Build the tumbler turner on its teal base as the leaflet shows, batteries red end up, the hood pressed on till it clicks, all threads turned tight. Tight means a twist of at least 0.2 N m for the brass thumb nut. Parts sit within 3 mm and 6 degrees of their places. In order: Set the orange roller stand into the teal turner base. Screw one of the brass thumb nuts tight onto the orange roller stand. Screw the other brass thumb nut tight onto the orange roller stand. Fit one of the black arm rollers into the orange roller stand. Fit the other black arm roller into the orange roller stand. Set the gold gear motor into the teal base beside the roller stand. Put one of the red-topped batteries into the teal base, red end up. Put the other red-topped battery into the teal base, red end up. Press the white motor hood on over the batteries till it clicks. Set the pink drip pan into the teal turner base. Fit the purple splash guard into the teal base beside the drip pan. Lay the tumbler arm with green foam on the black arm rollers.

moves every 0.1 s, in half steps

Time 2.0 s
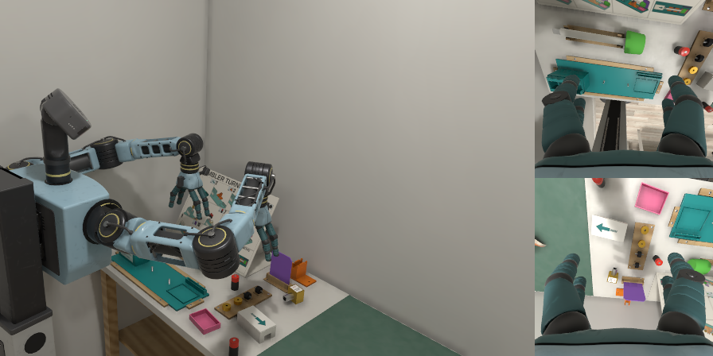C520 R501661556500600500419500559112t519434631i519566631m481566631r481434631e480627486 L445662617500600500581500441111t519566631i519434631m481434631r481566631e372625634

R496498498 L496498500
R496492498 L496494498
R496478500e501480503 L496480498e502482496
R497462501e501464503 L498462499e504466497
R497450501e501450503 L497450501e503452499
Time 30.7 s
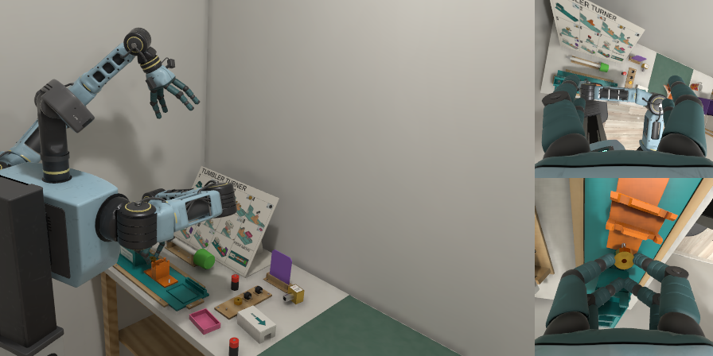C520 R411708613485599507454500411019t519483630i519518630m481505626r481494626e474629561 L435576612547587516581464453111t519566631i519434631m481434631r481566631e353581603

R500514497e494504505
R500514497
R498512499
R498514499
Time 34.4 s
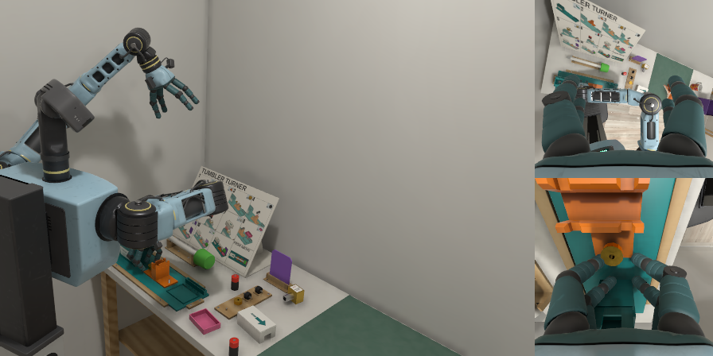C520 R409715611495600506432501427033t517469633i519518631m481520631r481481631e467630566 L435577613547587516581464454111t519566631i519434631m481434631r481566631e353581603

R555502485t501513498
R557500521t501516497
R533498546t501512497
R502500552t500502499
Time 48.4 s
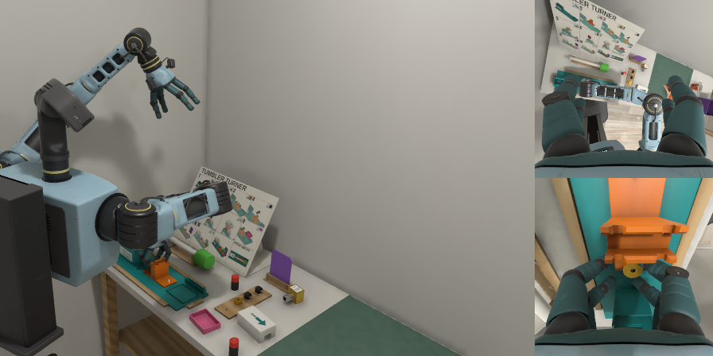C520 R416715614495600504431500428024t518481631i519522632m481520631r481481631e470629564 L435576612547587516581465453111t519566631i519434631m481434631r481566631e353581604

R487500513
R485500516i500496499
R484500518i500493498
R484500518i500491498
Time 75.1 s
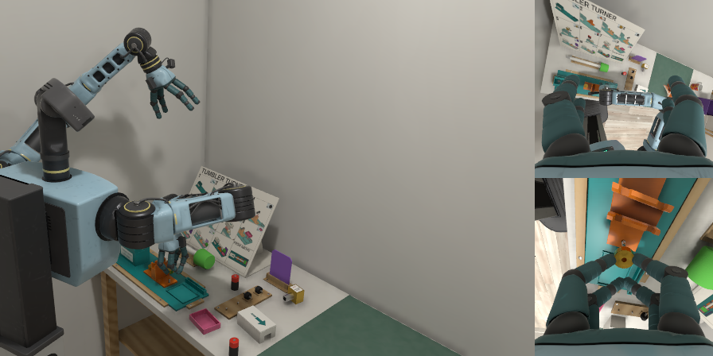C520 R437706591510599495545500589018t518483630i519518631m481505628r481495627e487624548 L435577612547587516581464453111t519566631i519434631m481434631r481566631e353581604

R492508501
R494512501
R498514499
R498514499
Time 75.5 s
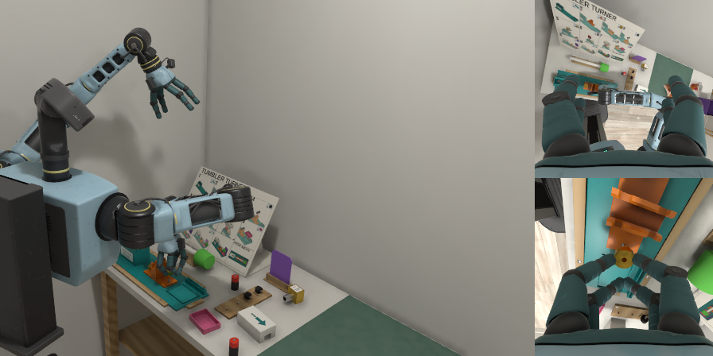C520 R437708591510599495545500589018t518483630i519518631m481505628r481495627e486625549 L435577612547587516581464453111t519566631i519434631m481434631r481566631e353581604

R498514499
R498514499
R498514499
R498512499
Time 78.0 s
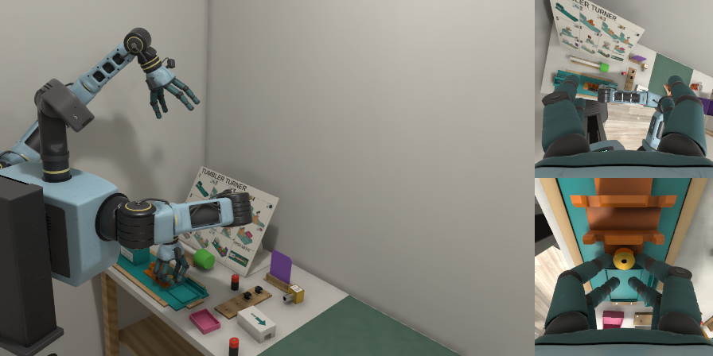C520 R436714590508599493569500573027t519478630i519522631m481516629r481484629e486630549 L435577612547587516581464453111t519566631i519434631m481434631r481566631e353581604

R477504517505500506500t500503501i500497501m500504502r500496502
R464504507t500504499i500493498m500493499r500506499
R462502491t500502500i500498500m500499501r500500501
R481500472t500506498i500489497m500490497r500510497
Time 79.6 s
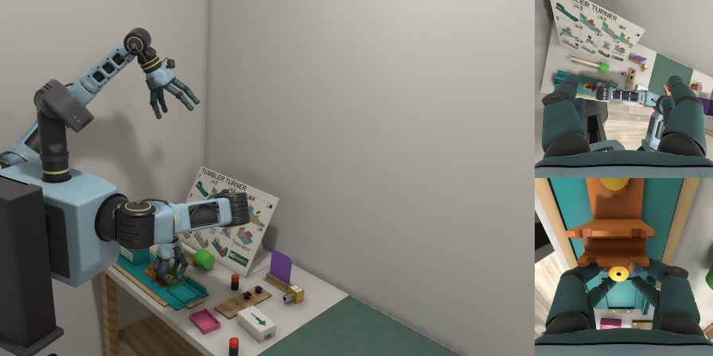C520 R433715594504600495569501572021t519482631i519519631m481519631r481481631e484631551 L435577613547587516581464454111t519566631i519434631m481434631r481566631e353581603

R494498442t500501500
R522498449t500497501
R539500459
R557502486i500489498
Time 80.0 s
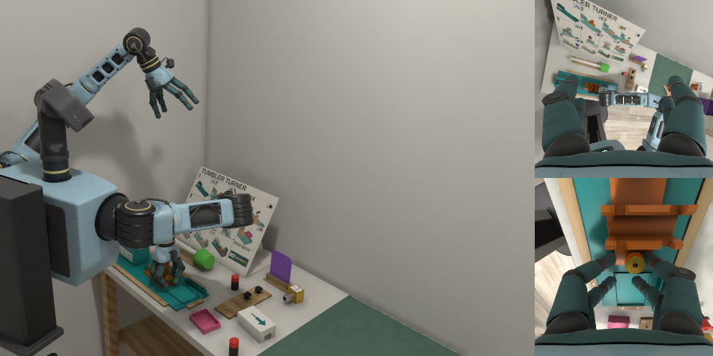C520 R434715588504600496569500572034t519482631i519532633m481519631r481481631e488630547 L435577613547587516581464454111t519566631i519434631m481434631r481566631e353581604

R560500521i500483497
R536498545i500484497
R502500552i500495499e478500531
R472500549i500501500e468500544
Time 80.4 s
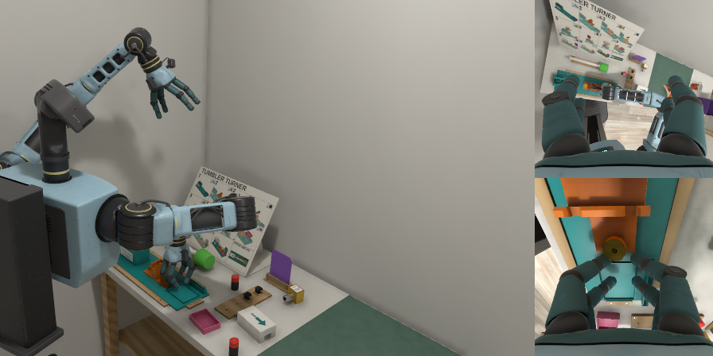C520 R441715590504600495569501572022t518478632i519516630m481519631r481481631e489630545 L436576611547587516581465453111t519566631i519434631m481434631r481566631e353581603

R457500543
R443500514t501512498i500503501
R443500476t501515497
R464498449t501510497
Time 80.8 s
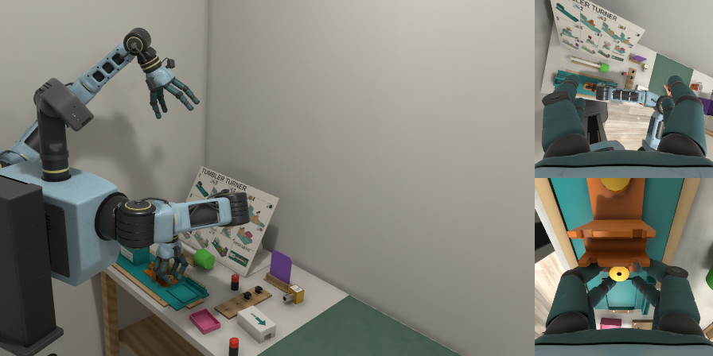C520 R434715595504600495569501573023t518479631i519518631m481519631r481481631e484631551 L435577613547587516581464454111t519566631i519434631m481434631r481566631e353581604

R497498442t500501500
R522498449t500497501
R540500458
R557502486i500488497e523492467
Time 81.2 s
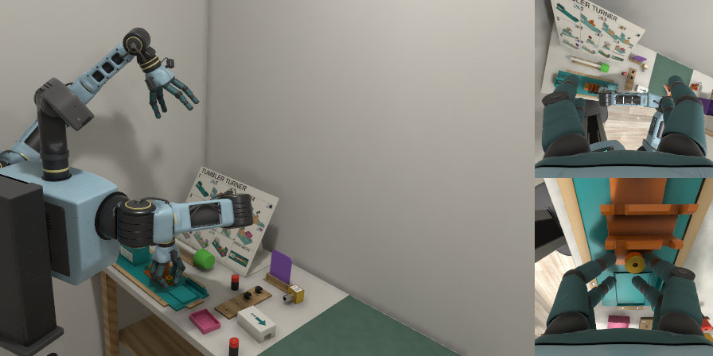C520 R433715588504600496569500573033t519483631i519532633m481519631r481481631e488630547 L435577613547587516581464454111t519566631i519434631m481434631r481566631e353581604

R561500522i500483496e512488484
R534498547i500484496
R501498554i500495499
R472498549i500501501
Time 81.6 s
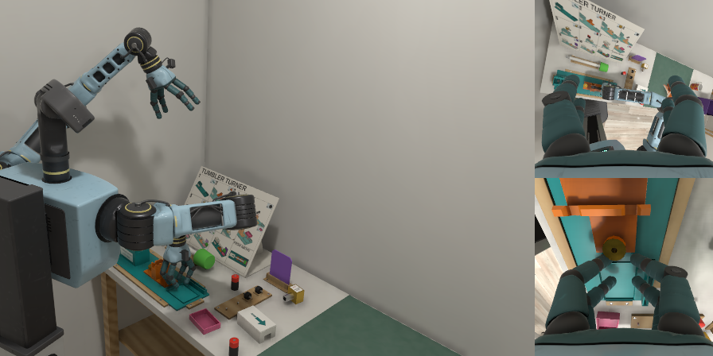C520 R441715591504600495569501572023t518476632i519515630m481519631r481481631e488629546 L436576612547587516581465453111t519566631i519434631m481434631r481566631e353581603

R460500545
R459500524t501512497i500503501
R465500496t501515496
R478498480t501512497
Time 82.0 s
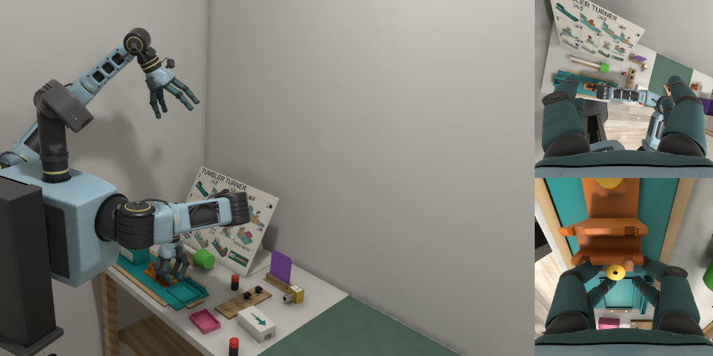C520 R434715596504600495569501572022t518480631i519518631m481519631r481481631e484630551 L435577613547587516581464454111t519566631i519434631m481434631r481566631e353581603

R488498480t501505499
Rt500498501
hold
Rt499496501
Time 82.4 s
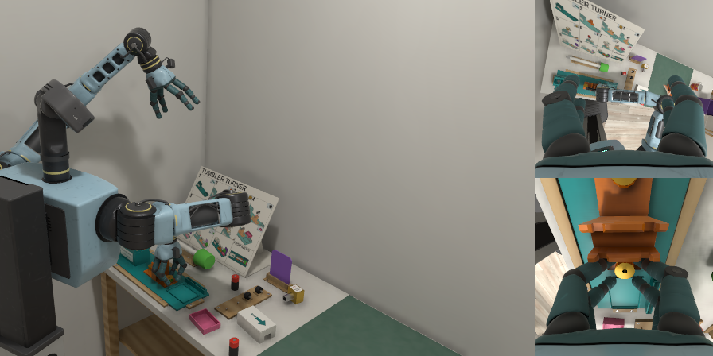C520 R433715593504600496569500572019t519483630i519519631m481519631r481481631e485630551 L435576612547587516581464453111t519566631i519434631m481434631r481566631e353581603

hold
hold
R483498489
R472498478
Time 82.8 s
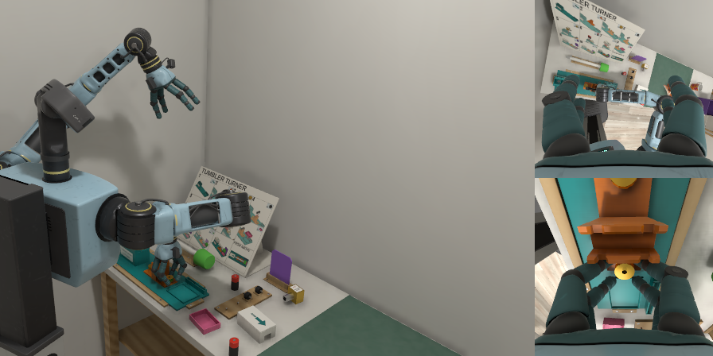C520 R433715593504600495569500572021t518481631i519519631m481519631r481481631e485630551 L435577613547587516581464454111t519566631i519434631m481434631r481566631e353581603

R483498467
R505498461
R528500458
R543500460498500499500i500495499e527490462
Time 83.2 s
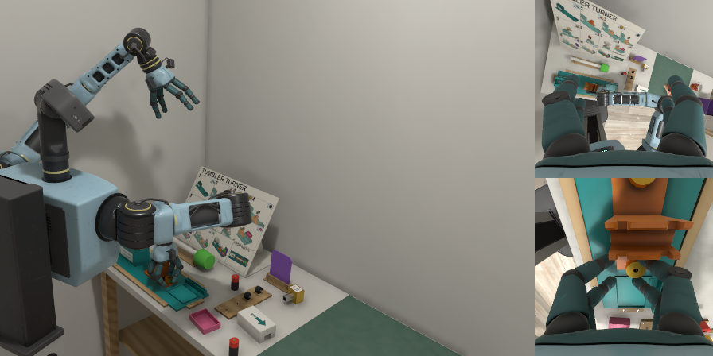C520 R431715589504600497569500573030t518481631i519528633m481520631r481481631e486630549 L435577613547587516581464454111t519566631i519434631m481434631r481566631e353581603

R559502483i500489498e523490467
R561500520i500483497e512488484
R536500545i500485496e491500511
R501500554i500495499e481502528
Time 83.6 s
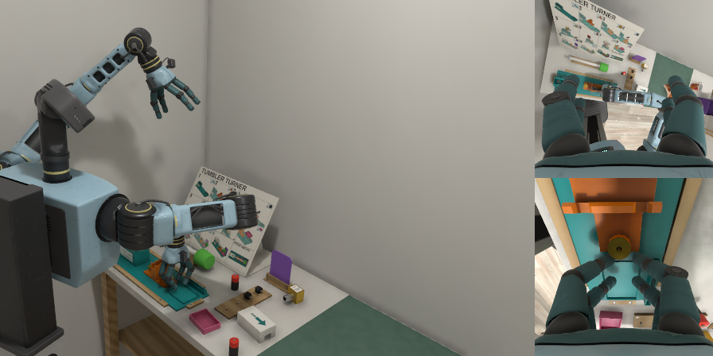C520 R440715588504600496569500572022t518481631i519519631m481520631r481481631e489629545 L436576611547587516581465453111t519566631i519434631m481434631r481566631e353581604

R472500549i500501500
R457500543t501506499
R445498513t502512498i500503501
R441500475t502515497
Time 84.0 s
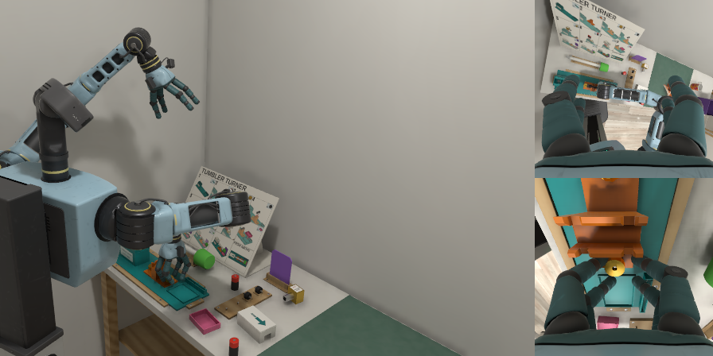C520 R435715595505600495569501573025t518476632i519518631m481520631r481481631e484630551 L435576612547587516581464454111t519566631i519434631m481434631r481566631e353581604

R464498449t501511497
R496498444t500501500
R524498450t500497501
R540500458
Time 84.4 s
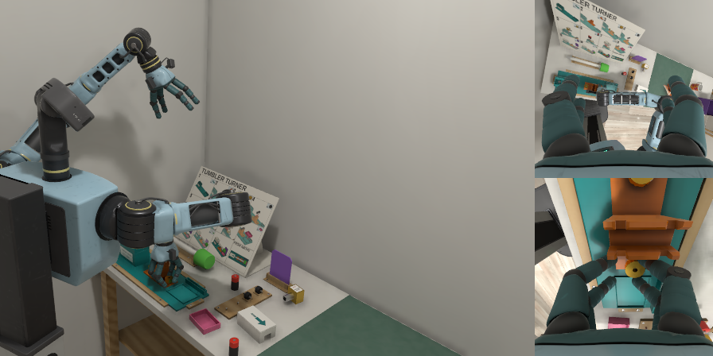C520 R431715590504600496569500573024t519484630i519524632m481520631r481481631e486630549 L435577613547587516581464454111t519566631i519434631m481434631r481566631e353581604

R557502486i500489498e522492469
R560500521i500483497e512488484
R534498547i500485496
R502500552i500495499
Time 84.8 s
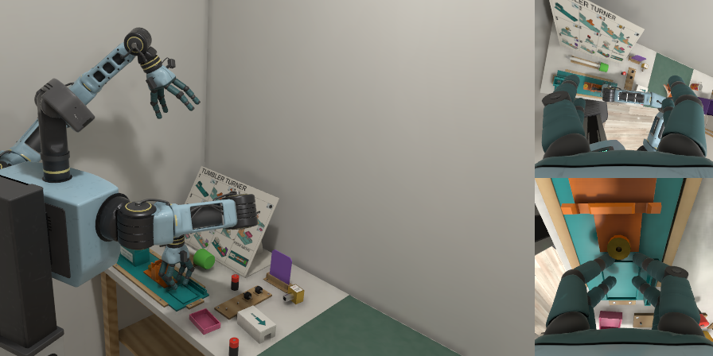C520 R440715588504600496569500572022t519481631i519519631m481520631r481481631e489628545 L436576612547587516581465453111t519566631i519434631m481434631r481566631e353581604

R472498549i500501500
R457500543t500506499
R443498514t501512498i500503501
R441500475t501515497
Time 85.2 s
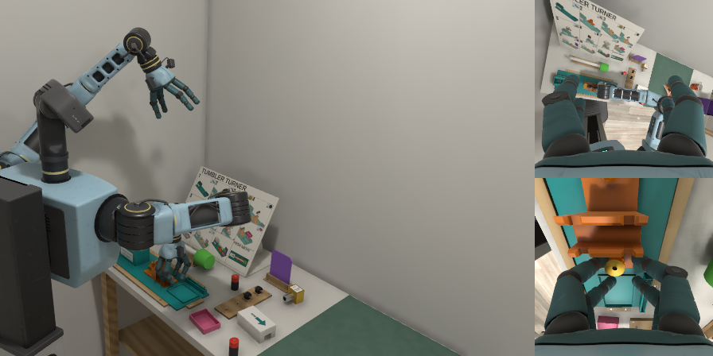C520 R435715595505600495569501573026t518476632i519518631m481520631r481481631e484630551 L435576612547587516581464454111t519566631i519434631m481434631r481566631e353581603

R464500449t501511497
R495498441t500501499
R524498450t500497501
R540500458i500497499e527492462
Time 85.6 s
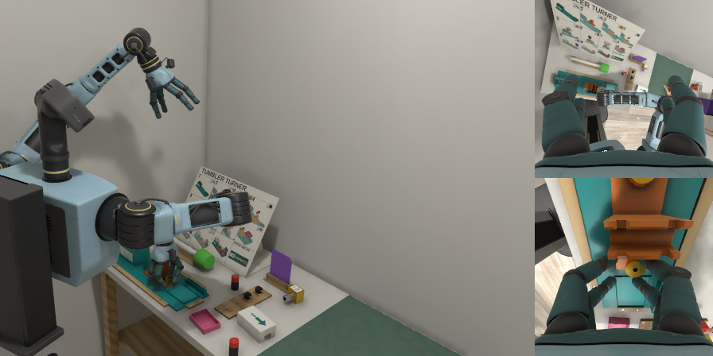C520 R431715590504600496569500573025t519484630i519525633m481520631r481481631e486630549 L435577613547587516581464454111t519566631i519434631m481434631r481566631e353581604

R557502486i500488498e523492467
R558500523i500483496e512490484
R534498547i500485496 Le503500500
R501498554i500496499
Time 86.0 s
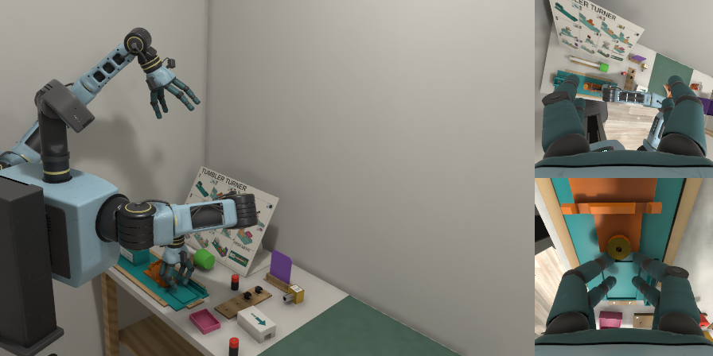C520 R441715589504600495569500572021t519480632i519518630m481520631r481481631e489628545 L436576612547587516581465453111t519566631i519434631m481434631r481566631e353581603

R472498549i500501500
R457500543i500503501
R445500513t501512497
R443500476t501515497
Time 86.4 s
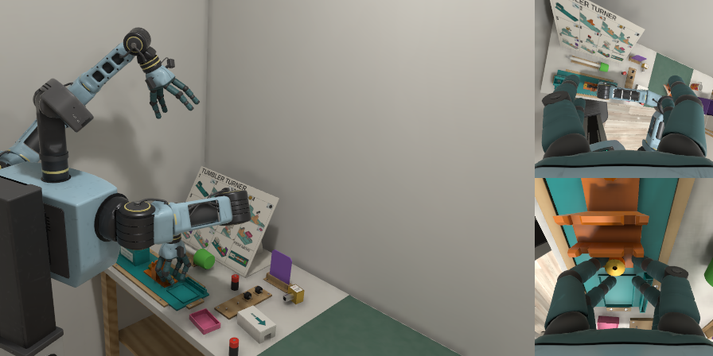C520 R435715595505600495569501573026t518476632i519518630m481520631r481481631e484629551 L435577612547587516581464454111t519566631i519434631m481434631r481566631e353581604

R464498449t501511497
R494498442t500501499
R524498450t500497500
R540500458t500496501
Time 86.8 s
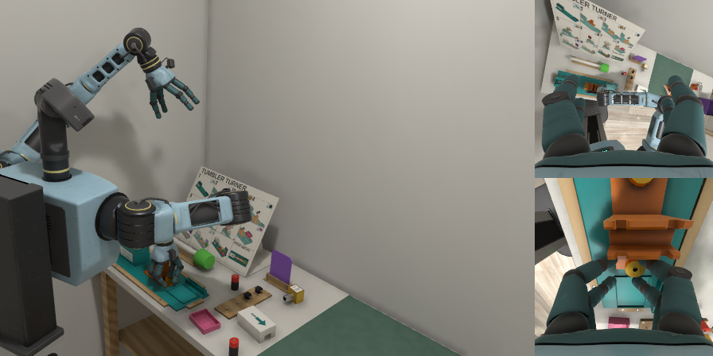C520 R432715589505600496569499573029t519483630i519529633m481520631r481481631e486629550 L435577613547587516581464454111t519566631i519434631m481434631r481566631e353581604

R557500486i500489498
R560500521t500499501i500483497
R534498547i500485497
R501500554i500495499e478500531
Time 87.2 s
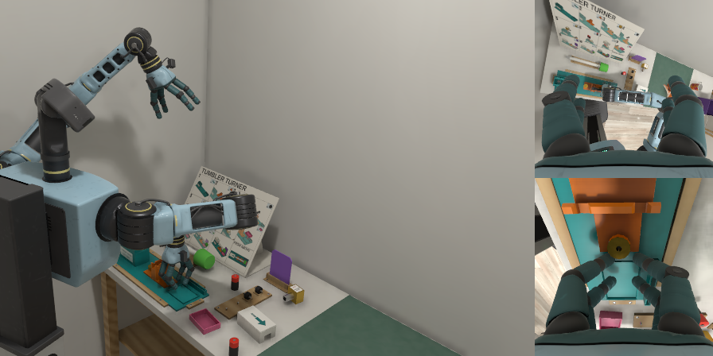C520 R441715589504600495569500572022t519480631i519518631m481520631r481481631e489629545 L436576611547587516581465453111t519566631i519434631m481434631r481566631e353581604

R472500549i500501500
R460500545t501506499i500503501
R459500524t501512498
R467500497t501515497
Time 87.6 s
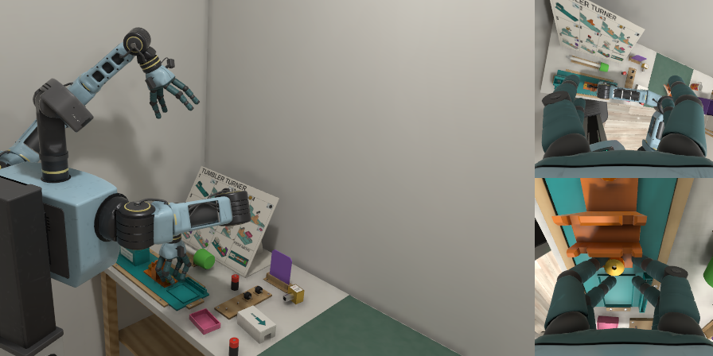C520 R436715596505600495569501573027t519475632i519518631m481520631r481481631e484629551 L435576612547587516581464454111t519566631i519434631m481434631r481566631e353581604

R478498480t501512497
Rt500504498
R494498488t500498500
Rt500496501
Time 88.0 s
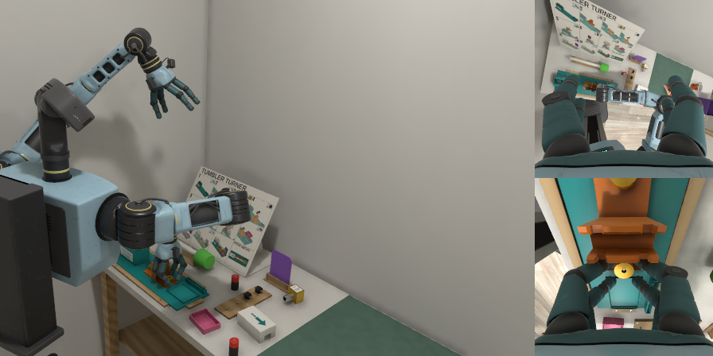C520 R433715594505600495569500572017t519485630i519518631m481520631r481481631e484629551 L435577612547587516581465453111t519566631i519434631m481434631r481566631e353581604

Rt500496501
hold
hold
hold
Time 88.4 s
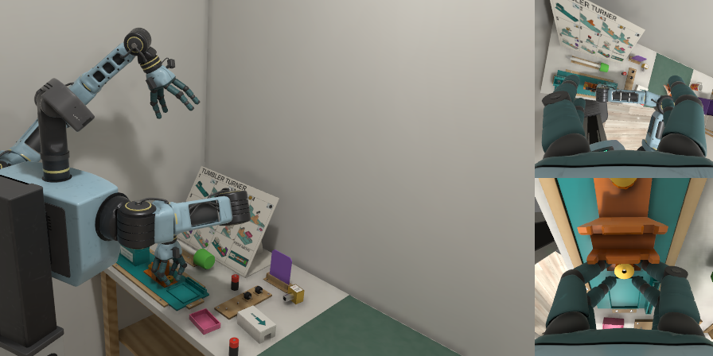C520 R433715593505600495569500572021t519481631i519518631m481520631r481481631e484629551 L435577613547587516581464454111t519566631i519434631m481434631r481566631e353581604

R495498494
R492498491
R490498490
R489500489
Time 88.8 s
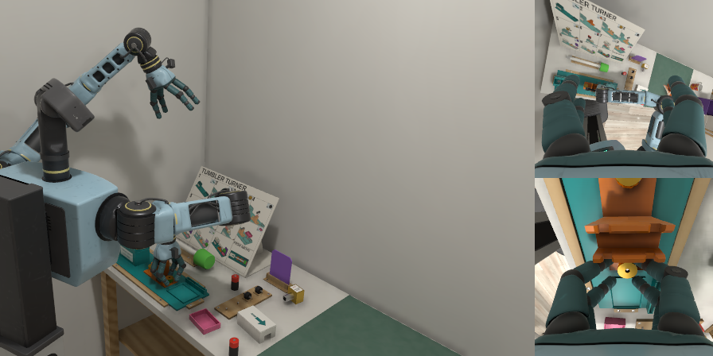C520 R432715592505600495569500572021t519481631i519518631m481520631r481481631e484629551 L435577612547587516581464453111t519566631i519434631m481434631r481566631e353581604

R493500487
R497500485
R501498483
R503498482
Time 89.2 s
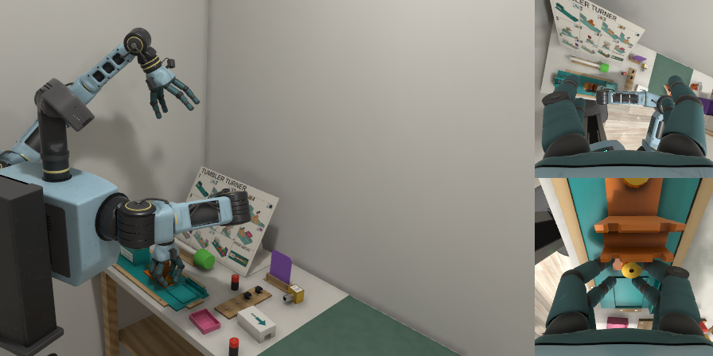C520 R432715591505600496569500572024t519481631i519521631m481520631r481481631e485629551 L435577613547587516581464454111t519566631i519434631m481434631r481566631e353581604

R507500485
R511500483i500495499
R514500483i500493498
R513500480i500490498
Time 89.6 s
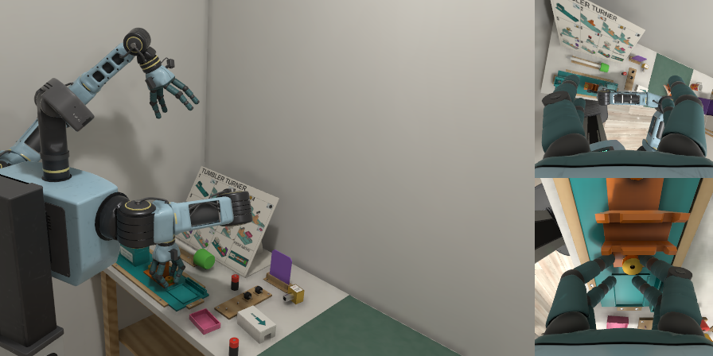C520 R433715589505600496569500573030t519481631i519527633m481520631r481481631e486629549 L435577613547587516581464454111t519566631i519434631m481434631r481566631e353581604

R512500481i500487497
R510500480i500485496
R508500483i500482496
R508500486i500481495e506494492
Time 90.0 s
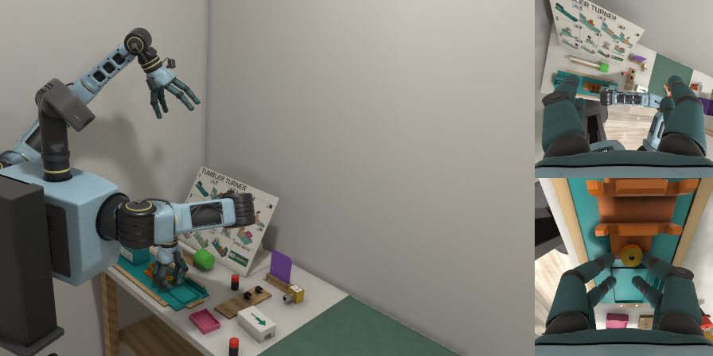C520 R435715587505600496569500572031t519481631i519528632m481520631r481481631e488629547 L436577612547587516581464453111t519566631i519434631m481434631r481566631e353581604

R509500489i500479495
R511500493i500479494
R508498499i500481494
R506498505i500483494
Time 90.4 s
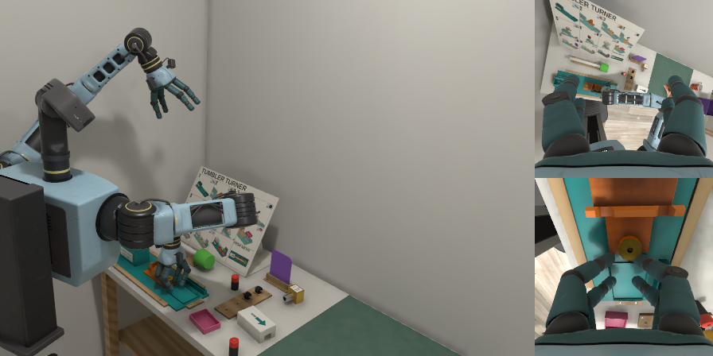C520 R438715586505600495569500572020t519481631i519517631m481520631r481481631e489628545 L436577612547587516581465453111t519566631i519434631m481434631r481566631e353581604

R505498509
R504498511i500490496
R506496512i500493497
R506496512i500496498
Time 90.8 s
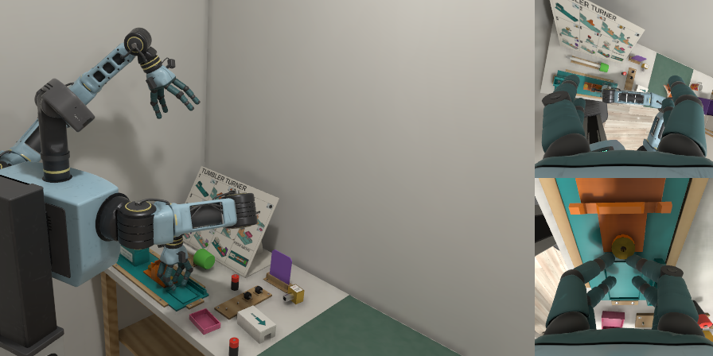C520 R439715588505600495569500572012t519481631i519509628m481520631r481481631e489628545 L435577612547587516581464453111t519566631i519434631m481434631r481566631e353581604

R509496512i500499500
R506498512i500503501
R503500512i500506502
R497500513i500509503
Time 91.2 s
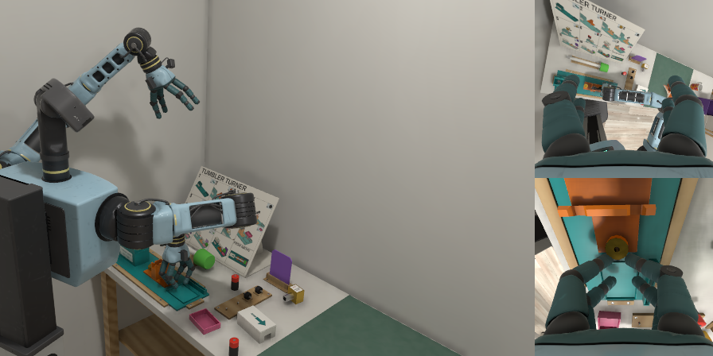C520 R440715590505600495569500572015t519479631i519510628m481520631r481481631e489628545 L435576612547587516581464453111t519566631i519434631m481434631r481566631e353581604

R495500514t500503500i500509503
R492500514
R489500517t500505499
R487500517t501507499
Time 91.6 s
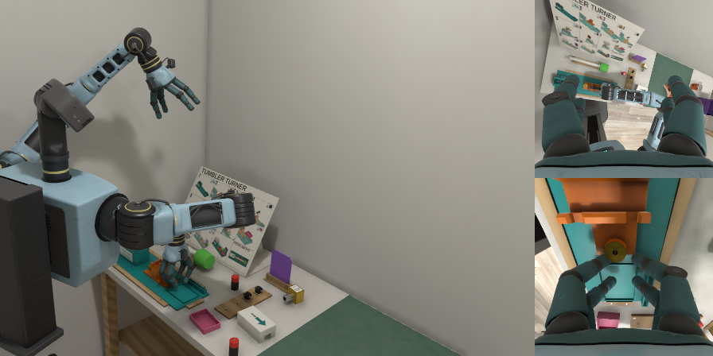C520 R440715591504600495569501573025t517476632i519518631m481520631r481481631e488628547 L436576612547587516581465453111t519566631i519434631m481434631r481566631e353581604

R485500519501502498500
R485500519t502510498
R487500520t502512497
R491500518t502514496
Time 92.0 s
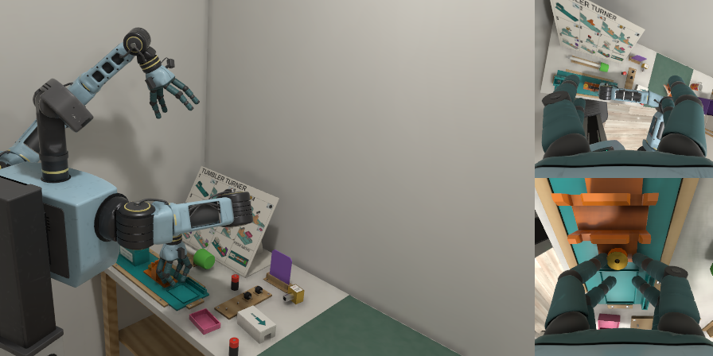C520 R437715593505600495568501573029t518474633i519519631m481520631r481481631e486629549 L435576612547587516581464454111t519566631i519434631m481434631r481566631e353581604

R491500515t501516496
R490500510t500516496
R491498505t499515496
R490498500t499512496
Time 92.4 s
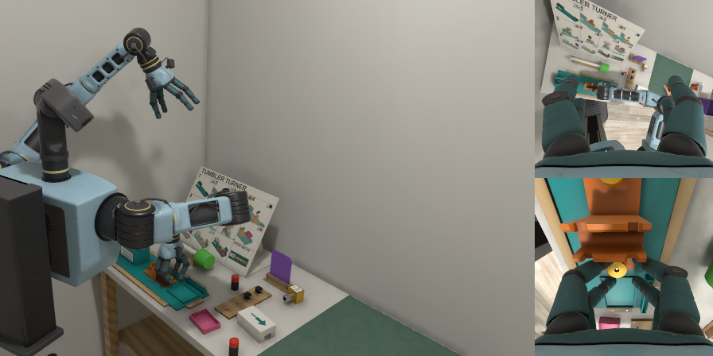C520 R435715595505600495569500572019t520484631i519519631m481520631r481481631e484629551 L435577613547587516581464454111t519566631i519434631m481434631r481566631e353581604

R489498494
R489498489t499505498
R490500487t499501499
R490500487t499498501
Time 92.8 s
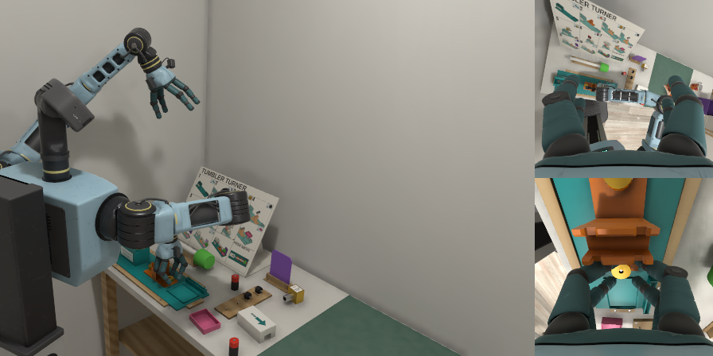C520 R434715594505600495569500572011t519491628i519519631m481520631r481481631e484629551 L435577613547587516581464453111t519566631i519434631m481434631r481566631e353581604

R490500487t499495502e496494505
R488498486t500494502
R488498486t500494502
R490498487t500495501
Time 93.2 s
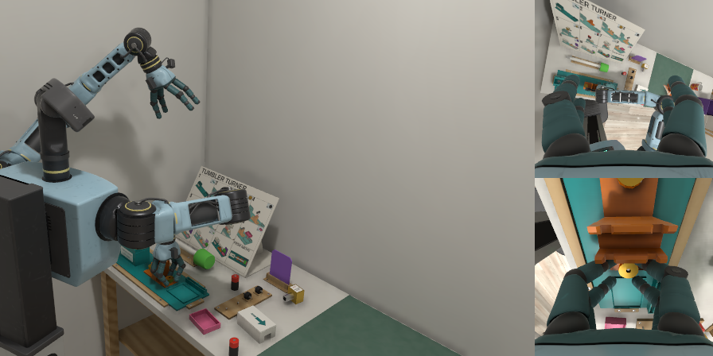C520 R432715592505600495569500572017t518486630i519519631m481520631r481481631e484629552 L435577612547587516581464453111t519566631i519434631m481434631r481566631e353581604

R495500486t500496501
R499500484
R503500482
R507498485i500497499
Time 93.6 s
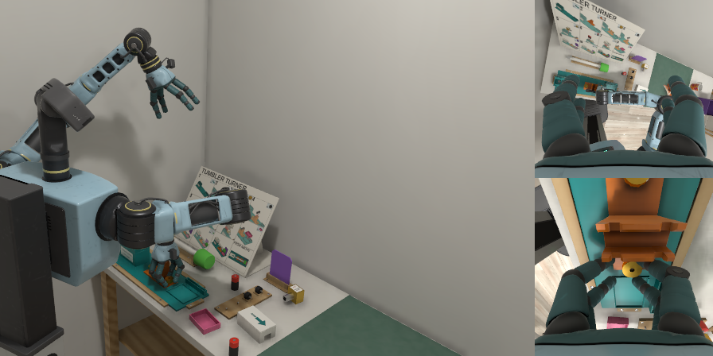C520 R432715591505600496569500572025t518481631i519522632m481520631r481481631e485629551 L435577613547587516581464454111t519566631i519434631m481434631r481566631e353581604

R511500483i500495499
R512500481i500493498
R512500481i500490498
R510500480i500487497
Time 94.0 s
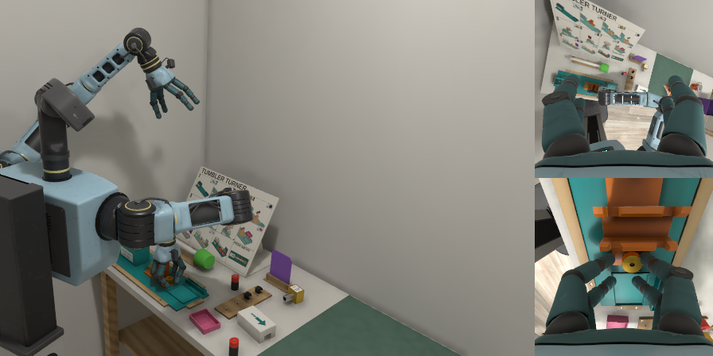C520 R433715589505600496569500572031t518481631i519528633m481520631r481481631e486628549 L435577613547587516581464454111t519566631i519434631m481434631r481566631e353581604

R509500482i500485497
R508500483i500483496
R508500486i500481495
R509500489i500480495
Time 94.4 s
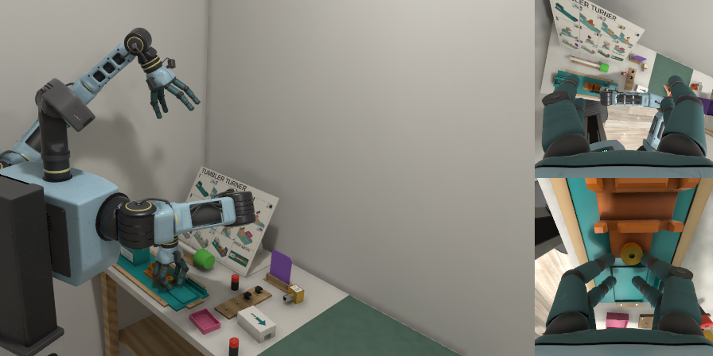C520 R436715587505600496569500572029t518481631i519527632m481520631r481481631e488628547 L436577612547587516581464453111t519566631i519434631m481434631r481566631e353581604

R509500492i500479494
R508500496i500480494
R506498502
R505498506i500486495
